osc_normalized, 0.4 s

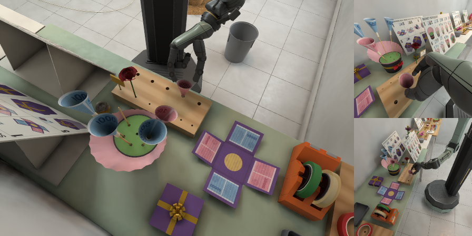R 534 162 870, 64 7 -77, 12 -99 0, 30, tips 19 22 149, 20 90 150, 8 52 90, -13 48 80. Camera 944 165 1369, -46 -2 -89, -11 99 4

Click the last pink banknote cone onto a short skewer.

[0.113, 0.017, -0.093, 0.000, 0.000, 0.000, 0.49, 0.000, 0.000, 0.000, 0.000, 0.000, 0.000, 0.000, 0.000, 0.000, 0.000, 0.000, 0.000]
